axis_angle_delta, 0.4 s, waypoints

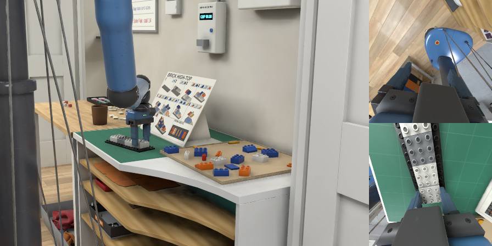R 502 -49 31, 0 0 -100, 94 -33 0, 46. L 134 225 100, -9 -1 -100, 0 -100 1, 94. Base. Camera -1000 -957 451, 88 42 -19, 43 -90 1

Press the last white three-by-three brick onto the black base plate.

right position: 0.0 0.0 -1.2; gripper: 3.7
left position: 0.0 0.0 0.0
base: 0.0 0.0 0.0
